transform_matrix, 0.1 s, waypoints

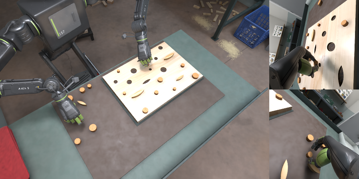R 467 -286 58, 4 0 -100, 98 -17 4, 33, tips 15 23 124, 24 70 125, 6 71 126, -10 40 66, -21 39 60. L 512 209 85, 32 24 -92, -59 81 0, 5, tips 15 -33 124, 16 -60 125, 6 -45 63, -10 -42 56, -22 -42 51. Base. Camera 921 -352 937, -34 38 -86, 74 67 0
right matrix: 0.174 0.984 0.037 0.467 0.985 -0.174 -0.001 -0.286 0.005 0.036 -0.999 0.058; gripper: 0.033; thumb: 0.015 0.023 0.124; index: 0.024 0.070 0.125; middle: 0.006 0.071 0.126; ring: -0.010 0.040 0.066; little: -0.021 0.039 0.060
left matrix: -0.741 -0.589 0.322 0.512 -0.539 0.808 0.239 0.209 -0.401 0.004 -0.916 0.085; gripper: 0.005; thumb: 0.015 -0.033 0.124; index: 0.016 -0.060 0.125; middle: 0.006 -0.045 0.063; ring: -0.010 -0.042 0.056; little: -0.022 -0.042 0.051
base: 0.000 0.000 0.000

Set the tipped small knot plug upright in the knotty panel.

right matrix: 0.170 0.985 0.033 0.467 0.986 -0.170 -0.003 -0.286 0.003 0.033 -0.999 0.058; gripper: 0.032; thumb: 0.015 0.024 0.125; index: 0.024 0.070 0.126
left matrix: -0.784 -0.589 0.194 0.510 -0.571 0.808 0.146 0.209 -0.243 0.004 -0.970 0.084; gripper: 0.000; thumb: 0.016 -0.041 0.122; index: 0.017 -0.051 0.122
base: 0.000 -0.001 0.000
